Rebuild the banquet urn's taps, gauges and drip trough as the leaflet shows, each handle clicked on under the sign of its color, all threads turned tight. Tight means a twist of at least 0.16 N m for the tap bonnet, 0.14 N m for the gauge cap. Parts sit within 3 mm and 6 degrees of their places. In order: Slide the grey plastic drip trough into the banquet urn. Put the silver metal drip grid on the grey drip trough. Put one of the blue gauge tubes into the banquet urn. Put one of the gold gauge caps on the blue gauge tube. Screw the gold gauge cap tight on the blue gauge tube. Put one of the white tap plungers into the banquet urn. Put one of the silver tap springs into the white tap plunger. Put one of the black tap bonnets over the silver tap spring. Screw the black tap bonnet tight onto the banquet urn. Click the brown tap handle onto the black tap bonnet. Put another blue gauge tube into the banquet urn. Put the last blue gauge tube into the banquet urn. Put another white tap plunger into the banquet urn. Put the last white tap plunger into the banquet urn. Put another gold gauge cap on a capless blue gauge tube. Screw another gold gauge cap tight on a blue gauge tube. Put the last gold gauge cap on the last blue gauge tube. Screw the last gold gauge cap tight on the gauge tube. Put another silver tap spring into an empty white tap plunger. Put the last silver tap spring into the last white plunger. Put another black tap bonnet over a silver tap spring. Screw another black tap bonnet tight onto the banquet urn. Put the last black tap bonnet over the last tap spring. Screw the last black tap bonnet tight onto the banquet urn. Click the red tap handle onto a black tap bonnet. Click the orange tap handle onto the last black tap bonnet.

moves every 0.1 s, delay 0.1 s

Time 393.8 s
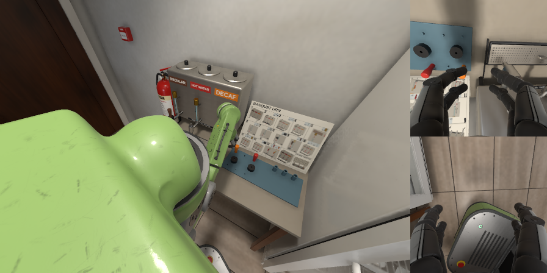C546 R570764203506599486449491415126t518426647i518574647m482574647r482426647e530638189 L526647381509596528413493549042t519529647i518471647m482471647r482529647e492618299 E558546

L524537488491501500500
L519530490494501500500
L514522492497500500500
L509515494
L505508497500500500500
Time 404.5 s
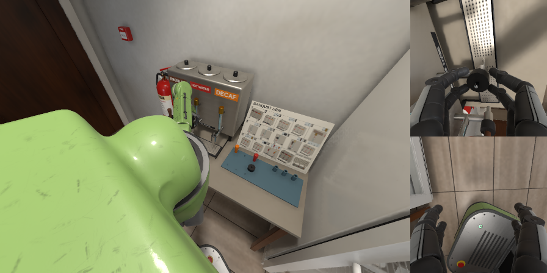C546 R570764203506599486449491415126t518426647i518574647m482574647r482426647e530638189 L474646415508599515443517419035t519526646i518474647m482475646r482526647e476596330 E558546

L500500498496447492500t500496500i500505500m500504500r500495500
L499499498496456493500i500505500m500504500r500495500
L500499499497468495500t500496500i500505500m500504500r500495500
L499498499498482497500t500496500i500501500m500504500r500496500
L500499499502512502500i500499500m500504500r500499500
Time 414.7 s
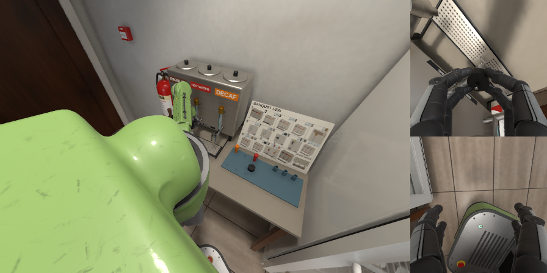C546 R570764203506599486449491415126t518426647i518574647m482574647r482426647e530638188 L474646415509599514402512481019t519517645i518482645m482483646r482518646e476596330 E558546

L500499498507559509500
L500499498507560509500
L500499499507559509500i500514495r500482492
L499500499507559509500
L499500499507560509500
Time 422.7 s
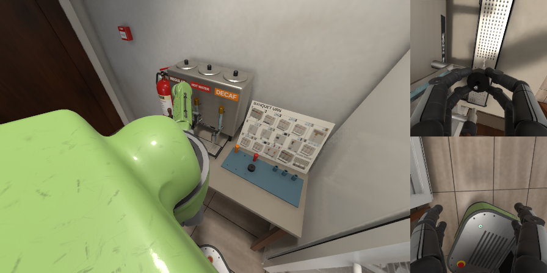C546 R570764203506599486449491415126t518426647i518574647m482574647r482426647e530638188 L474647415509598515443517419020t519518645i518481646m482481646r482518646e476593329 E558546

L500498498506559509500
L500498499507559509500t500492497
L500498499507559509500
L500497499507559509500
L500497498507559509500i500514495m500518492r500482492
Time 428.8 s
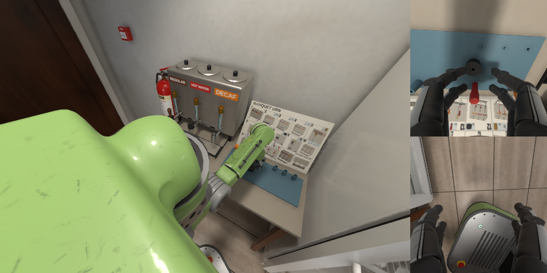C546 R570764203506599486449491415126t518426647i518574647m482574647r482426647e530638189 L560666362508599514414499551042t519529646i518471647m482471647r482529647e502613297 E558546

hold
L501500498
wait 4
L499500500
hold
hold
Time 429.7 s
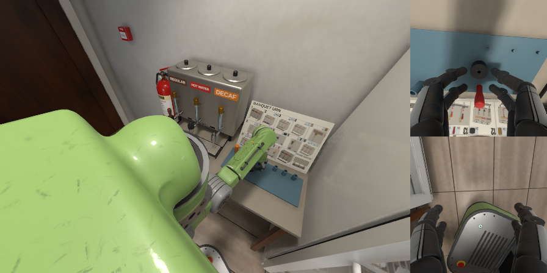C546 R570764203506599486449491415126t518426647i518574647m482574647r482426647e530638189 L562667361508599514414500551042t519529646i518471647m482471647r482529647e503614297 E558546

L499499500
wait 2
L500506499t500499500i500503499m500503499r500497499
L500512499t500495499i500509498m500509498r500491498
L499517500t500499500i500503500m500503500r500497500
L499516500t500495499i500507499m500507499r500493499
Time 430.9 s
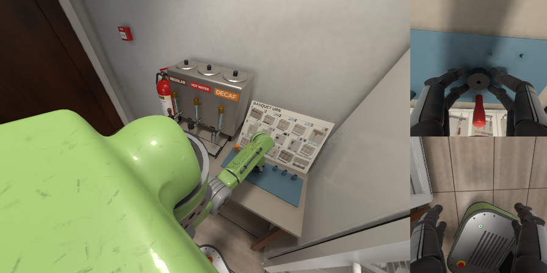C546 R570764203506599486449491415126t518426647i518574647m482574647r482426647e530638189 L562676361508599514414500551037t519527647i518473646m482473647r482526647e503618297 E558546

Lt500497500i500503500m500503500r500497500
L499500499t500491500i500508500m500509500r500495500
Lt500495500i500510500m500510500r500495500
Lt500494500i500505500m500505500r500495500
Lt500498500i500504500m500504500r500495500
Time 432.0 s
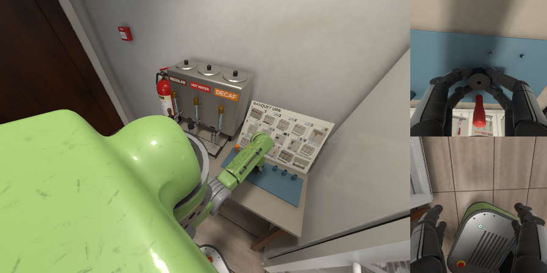C546 R570764203506599486449491415126t518426647i518574647m482574647r482426647e530638189 L562676361508599514414500551022t519520646i518482646m482483646r482519646e503619297 E558546

L500481499
L499480499
L500482500
L500486500
hold
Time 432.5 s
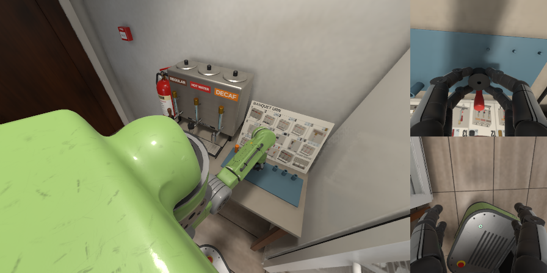C546 R570764203506599486449491415126t518426647i518574647m482574647r482426647e530638189 L562667361508599514414500551021t519519646i518482646m482483646r482519646e503615298 E558546

L499497499
hold
hold
L494494504
L488489509
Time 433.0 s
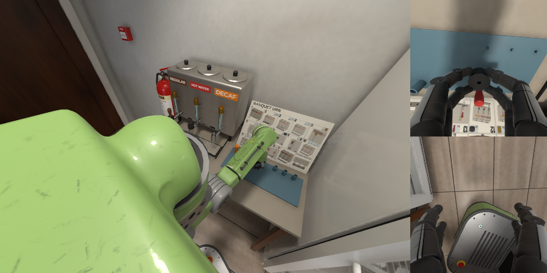C546 R570764203506599486449491415126t518426647i518574647m482574647r482426647e530638189 L562666361508599514414500551021t519519646i518482646m482483646r482519646e503615297 E558546

L481483514
L476479517
L471475522
L468472524
L466470526501500500500
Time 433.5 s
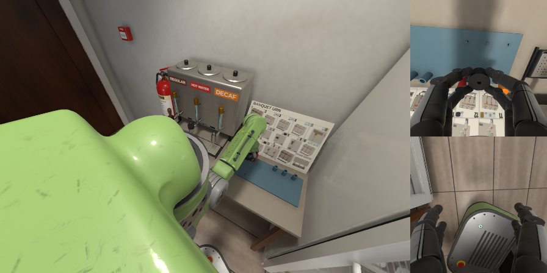C546 R570764203506599486449491415126t518426647i518574647m482574647r482426647e530638189 L550656370509599514414500551021t519519646i518482646m482483646r482519646e501612300 E558546

L465470526
L464471525502499500500
L464471524
L463471524502500500500
L462472523503500501500
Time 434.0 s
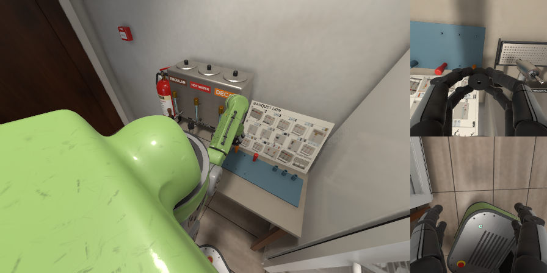C546 R570764203506599486449491415126t518426647i518574647m482574647r482426647e530638189 L530639385509598516414500551021t519519646i518482646m482483646r482519646e496604308 E558546

L461477521
L463482519
L467492515499500501500
L472499511498500500500
L480504507497500500500
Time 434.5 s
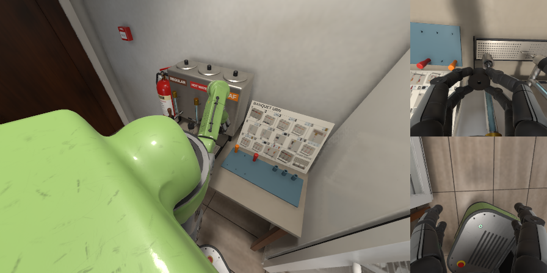C546 R570764203506599486449491415126t518426647i518574647m482574647r482426647e530638189 L513633393508598516414499551021t519519646i518482646m482483646r482519646e492600313 E558546

L488504504
L494503501499500500500
hold
hold
hold
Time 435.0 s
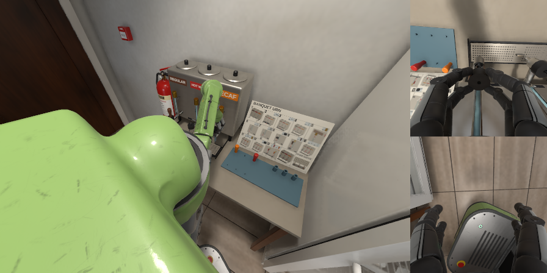C546 R570764203506599486449491415126t518426647i518574647m482574647r482426647e530638189 L509634395509599514414501551021t519519646i518482646m482483646r482519646e489599315 E558546

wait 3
L500498498
Li501520491m501517493r501483493
Li501520491m501517493r501483493
Li501520492m501517493r501483494
L500500499
L500505499
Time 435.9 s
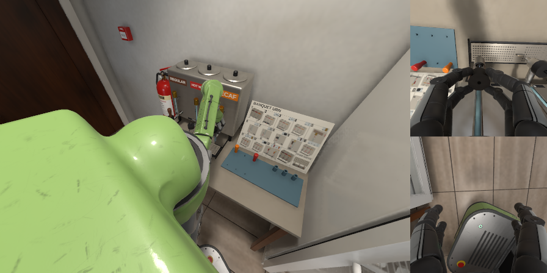C546 R570764203506599486449491415126t518426647i518574647m482574647r482426647e530638189 L509634395509599514414501551021t519519646i518482646m482483646r482519646e490599315 E558546

L499510499
L499512499t499487495i501520492m501517493r501483493
L499510499i501520492m501517493r501483493
L500509498i501520492m501517493r501483493
L500509498i501520492m501517493r501483494
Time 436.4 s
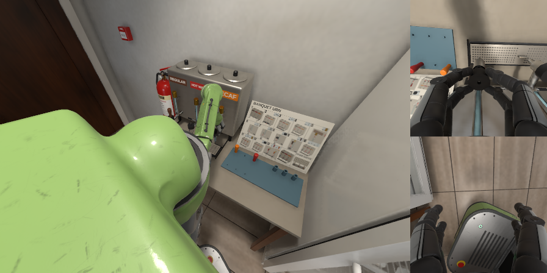C546 R570764203506599486449491415126t518426647i518574647m482574647r482426647e530638189 L509639395509599514414501551021t519519646i518482646m482483646r482519646e489602315 E558546

L500509499i501520492m501517493r501483494
L500508499i501520492m501517493r501483494
L499507499i501520492m501517493r501483493
L499506499i501520492m501517493r501483493
L500503499i501520492m501517493r501483493
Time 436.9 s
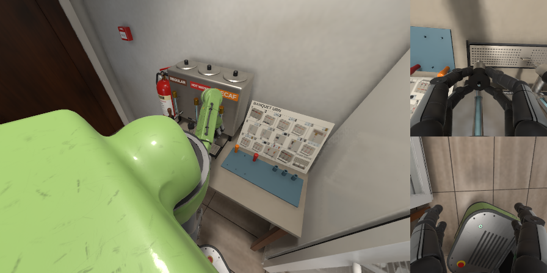C546 R570764203506599486449491415126t518426647i518574647m482574647r482426647e530638189 L509644395509599513414501551021t519519646i518482646m482483646r482519646e489605314 E558546

Li501520492m501518493r501484494
Li501520492m501517493r501484494
Li501520492m501517493r501483494
Li501519492m502517493r502484494
L499500499501502500500i502519492m502517493r502484494
L499500499502506501500t499488495i502519492m502516493r502484494
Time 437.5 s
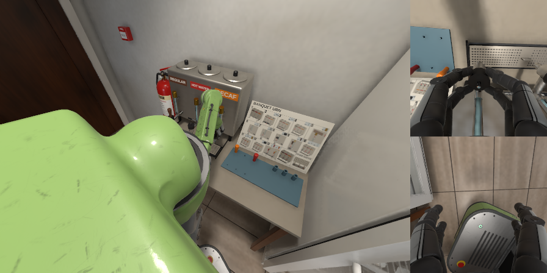C546 R570764203506599486449491415126t518426647i518574647m482574647r482426647e530638189 L509645395509599514414501551021t519519646i518482646m482483646r482519646e489605314 E558546

L499500499503522503500t499488496i502519493m502516494r502485495
L499500499504539506500i502518493m502516494r502485495
L499501499505547507500i502519492m502516494r502484494
L499501499505549507500i502518493m502516494r502484494
L499500500505549507500t499488496i502517494m502514495r502484494
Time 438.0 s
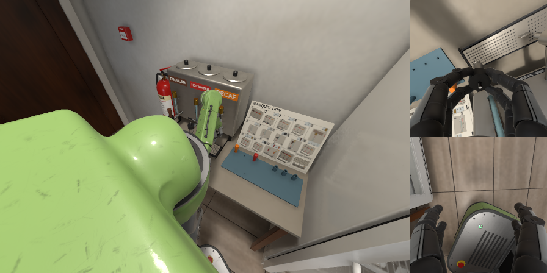C546 R570764203506599486449491415126t518426647i518574647m482574647r482426647e530638189 L509645395510598515455491589021t519520647i518483646m482484645r482520646e489608314 E558546

L500500500505549508500i502516494m502513496r502484494
L500500500506549508500t499488495i502515494m502512496r502484494
L500500500506549508500t499491497i501511496m501509498r501488496
L500500501505544507500t500497499i500504499m500503500r500496499
L500501500504537506500t500501500i500499500m500500501r500501500
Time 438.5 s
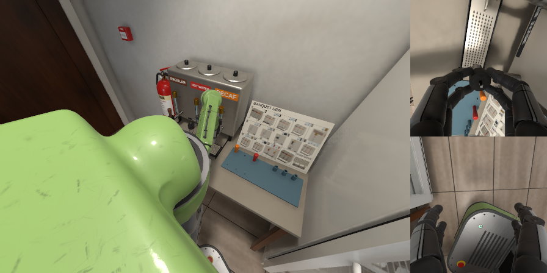C546 R570764203506599486449491415126t518426647i518574647m482574647r482426647e530638189 L509645395509599514540484590022t519521647i518483646m482484645r482520646e490612316 E558546

L501501500504527504500i500499500m500499500r500501500
L501501500503514502500t500502500i500499500m500498500r500502500
L501501500499486498500t500503500i500498500m500498500r500502500
L500500500496459494500t500505500i500495500m500494501r500505500
L500499500495444492500i500494500m500493501r500505500
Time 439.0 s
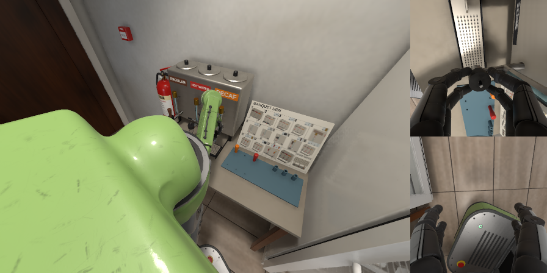C546 R570764203506599486449491415126t518426647i518574647m482574647r482426647e530638189 L509645395509599514553484583028t519524647i518479646m482480645r482523647e490613316 E558546

L500499499495441491500m500493501r500502500
L500499498495441491500t499500499m500496500
L500498499495441491500m500499500
L500499499495442491500
L500499499495442491500
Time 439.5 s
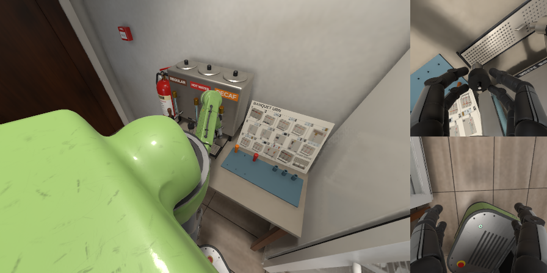C546 R570764203506599486449491415126t518426647i518574647m482574647r482426647e530638189 L509645395510598515443493582036t518526646i518474646m482474646r482526647e489607313 E558546

L499499499494442491500
L500498499494442491500
L500499499494441491500
L500499498495442492500
L499499498495442492500
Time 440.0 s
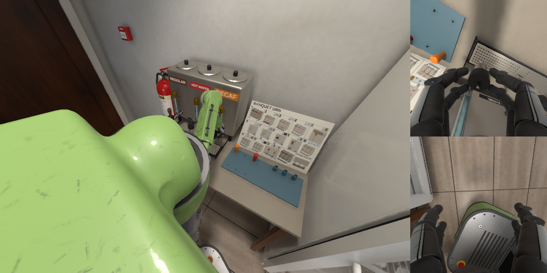C546 R570764203506599486449491415126t518426647i518574647m482574647r482426647e530638189 L509645395509598515400509501036t518526646i518474646m482474646r482526647e489602312 E558546

L499499499495442491500
L499499499495442490500
L499499499494443491500t500498500i500502500m500502500r500497500
L500499499495448492500t500496500i500504500m500504500r500495500
L500499499496456493500i500504500r500495500
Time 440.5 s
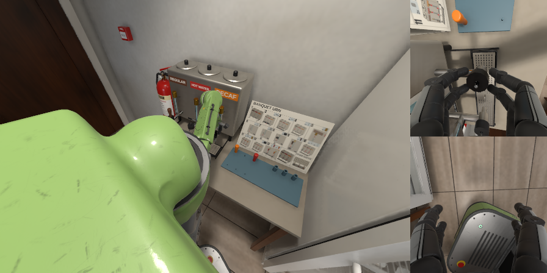C546 R570764203506599486449491415126t518426647i518574647m482574647r482426647e530638189 L509645395509598515451517414034t518525646i518475646m482475646r482525647e489598311 E558546

L500499499497468495500t500496500i500504500m500504500r500495500
L500499499498482497500t500496500i500504500m500504500r500496500
L500499499502512502500t500496500i500499500r500501500
L500499499504541506500t500498499i500504499m500504499r500495498
L500499499505556509500t500494498i500513496m500510497r500486495
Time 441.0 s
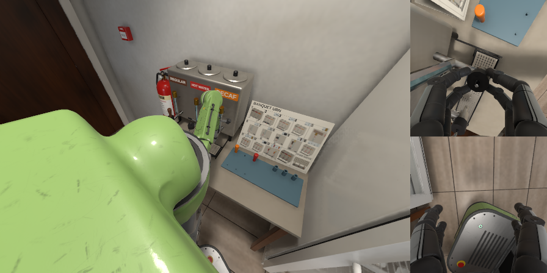C546 R570764203506599486449491415126t518426647i518574647m482574647r482426647e530638189 L509645395508598515472517406026t518520646i518478647m482480646r482522647e489598311 E558546

L500499499506559509500t500490496i500519493m500518493r500478492
L500499499506559509500t500489496m500518493
L500499499506558508500
L500498499506559509500i500515495
L500499498506558509500r500481492
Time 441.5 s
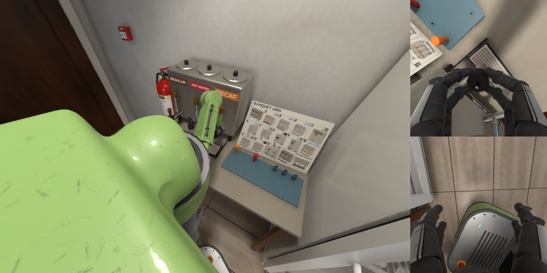C546 R570764203506599486449491415126t518426647i518574647m482574647r482426647e530638189 L509645395510598515403512480020t519518645i518482645m482482646r482518646e489603312 E558546

L500499499506558509500
L500499499506559509500
L500499499507559509500
L500499499507558509500
L500499499507558509500
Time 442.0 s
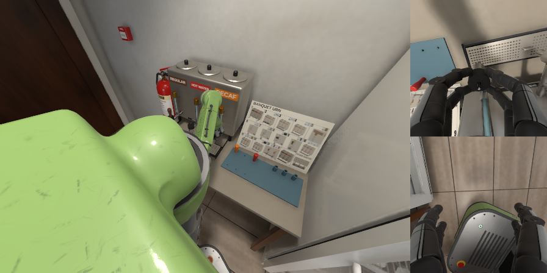C546 R570764203506599486449491415126t518426647i518574647m482574647r482426647e530638189 L509645395510599514435496576020t519518645i518482645m482483645r482519647e489607314 E558546

L499499499507558509500i500513496m500513495r500479491
L500499499507559508500
L500499500507558508500t499492497i500510498m500509497r500484494
L500499500506552507500t500497499i500504499m500503499r500495498
L500499499506543506500t500501500i500500499m500500501r500501500
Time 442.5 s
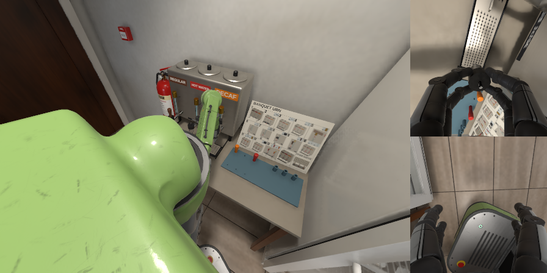C546 R570764203506599486449491415126t518426647i518574647m482574647r482426647e530638189 L509645395509599513542484590021t519519646i518482645m482483644r482518647e490612316 E558546

L500500499505532505500t500501500i500499500m500499501r500502500
L500500499503518503500t500502500i500499500m500498501r500502500
L500500499499488498500t500503500i500498500m500497500r500502500
L499500500496459494500t500505500i500497499m500495500r500504500
L500500500495444492500i500497499m500496500
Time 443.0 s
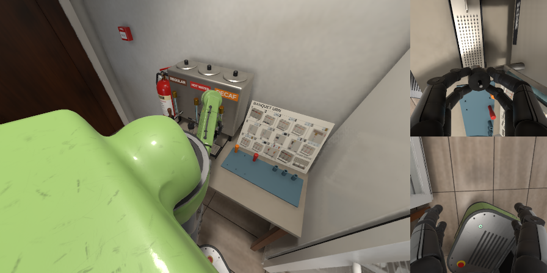C546 R570764203506599486449491415126t518426647i518574647m482574647r482426647e530638189 L509645395509599514553483583027t520522646i518479645m482480645r482521647e490613316 E558546

L500499499495442491500t500501500m500497500
L500499498495442491500i500500501r500502500
L499499498495441491500t499500500i500499501m500498501r500502500
L500499499495441491500t499501500i500499501m500498501
L500499499495442491500i500498501m500498501
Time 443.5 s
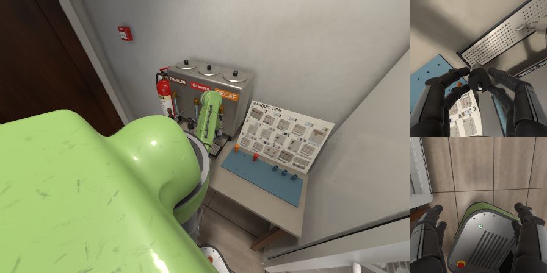C546 R570764203506599486449491415126t518426647i518574647m482574647r482426647e530638189 L509646395510598515451491587032t519524646i518476645m482476646r482525647e489608314 E558546

L500499499494442491500
L500499499494442491500
L499499499494442491500t500501500m500499500
L499499499495442492500i500499500
L499499499495442492500
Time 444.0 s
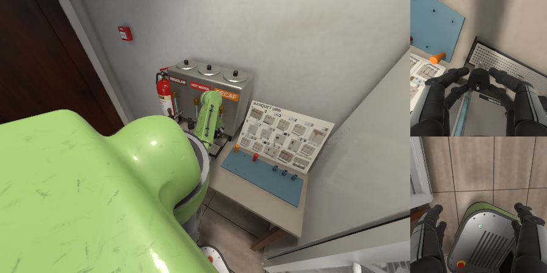C546 R570764203506599486449491415126t518426647i518574647m482574647r482426647e530638189 L509646395509598515401511490035t519526646i518475646m482475646r482526647e489602312 E558546

L500499499495442491500
L500499499495442491500
L499498499495442491500t500498500i500502500m500502500r500496499
L500498499495448492500t500496500i500504500m500504500r500494499
L500499499496457493500i500504500m500504500
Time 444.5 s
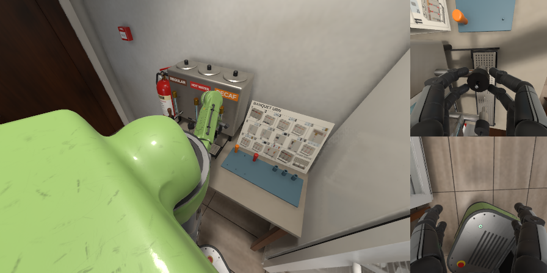C546 R570764203506599486449491415126t518426647i518574647m482574647r482426647e530638189 L509645395508598516451518414034t519525646i518475646m482475646r482524647e489598311 E558546

L500499499497468495500t500496500i500504500m500504500r500496500
L499499498499482497500t500496500i500504500m500504500r500501500
L500499499501512502500t500501500i500501500m500501500r500500501
L500499499504541506500t500498499i500505498m500505498r500494498
L500499499505556508500t500494497i500511496m500510496r500488496
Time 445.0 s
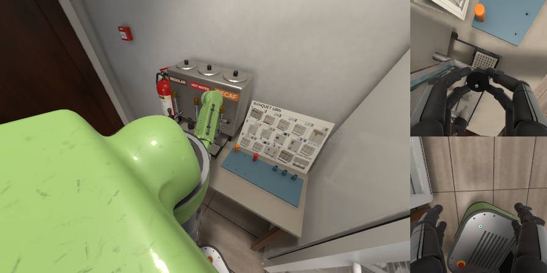C546 R570764203506599486449491415126t518426647i518574647m482574647r482426647e530638189 L509646395508599515472517406026t519521646i518479646m482479646r482522647e489598311 E558546

L500499498506559508500t500489496i500516494m500515494r500483493
L500499498506559509500t500489497i500516495m500517494r500483494
L500499498506555509500t500490497i500516494m500517494r500482493
L500498498504535506500
L500498498501513502500i500515495
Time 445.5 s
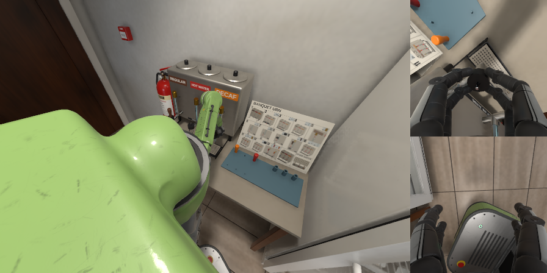C546 R570764203506599486449491415126t518426647i518574647m482574647r482426647e530638188 L509646395509598515404513476019t519518645i518482645m482482646r482519646e489603312 E558546

Lt499492497i500512496m500514494r500484493
Lt499490497i500514496m500516494r500482493
L499498498501504501500
L499499498503523504500i500514495
L500499498506544507500m500516493
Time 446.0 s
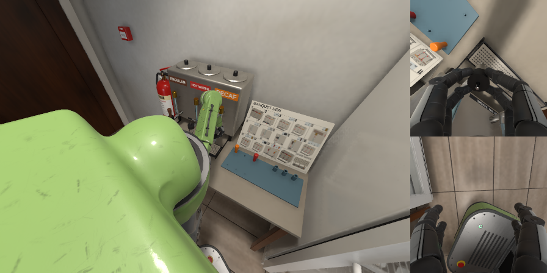C546 R570764203506599486449491415126t518426647i518574647m482574647r482426647e530638188 L509646395509599514402511486020t519518645i518482645m482482646r482519646e489603312 E558546

L500499498507556508500
L499499499506559509500
L499499499506558509500i500512497m500515494r500481491
L499499499507558509500
L499499499507558508500
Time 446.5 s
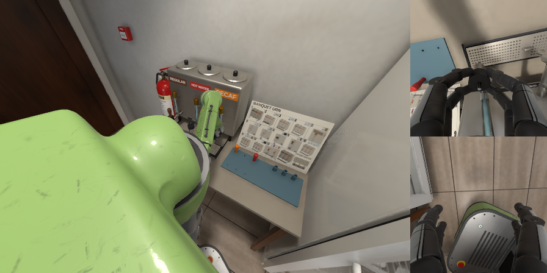C546 R570764203506599486449491415126t518426647i518574647m482574647r482426647e530638189 L509646395509599514443494582020t519519646i518483644m482483645r482519647e489608314 E558546

L499499499507559509500t499491496i500511497m500512495r500482492
L500499500507559509500t499489495i500513497m500513495r500480491
L500499500507557508500t500492497i500510498m500510497r500485494
L500499499506552507500t500497499i500503499m500503499r500495498
L500499499506544506500t500501500i500500499m500500501r500501500
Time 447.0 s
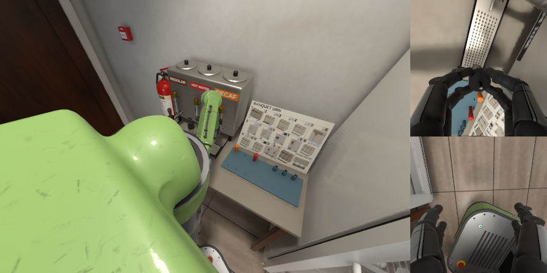C546 R570764203506599486449491415126t518426647i518574647m482574647r482426647e530638189 L509646395509599513533485593020t519519646i518483645m482484644r482520647e490612316 E558546

L500499500505532504500t499501500i500498500m500498501r500501500
L500499499503517502500t499502500i500498500m500498501r500502500
L500500499500488498500t500503500i500498500m500497501r500502500
L500500499497460494500t500504500i500496500m500496501r500504500
L500499499495444492500t500504500m500496500
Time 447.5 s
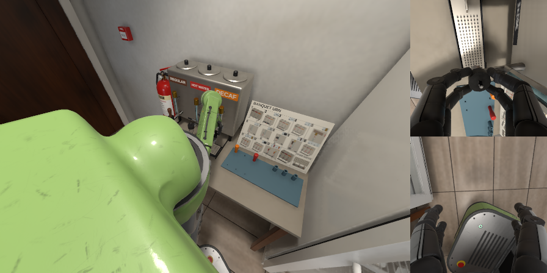C546 R570764203506599486449491415126t518426647i518574647m482574647r482426647e530638189 L509646395509599514553483583026t519522646i518480645m482480645r482522647e490614316 E558546

L500499499494441491500t500502500i500497500
L500499499495441491500i500499500
L500499499495441491500i500499501m500498501r500501500
L500499499495442491500i500499501m500498501
L500499499494442491500t499501500i500498501m500498501
